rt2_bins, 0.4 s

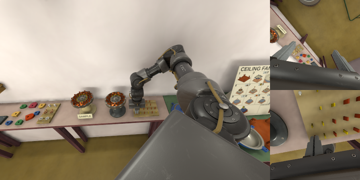R 416 -398 44, 0 0 -100, -67 -75 0, 2. L 583 246 498, 0 0 -100, 0 100 0, 110. Base. Head -46 43. Camera 108 -60 696, 51 -53 -68, -72 -69 0

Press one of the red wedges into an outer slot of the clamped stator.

0 129 128 150 128 128 128 254 128 128 128 128 128 128 0 128 128 128 128 128
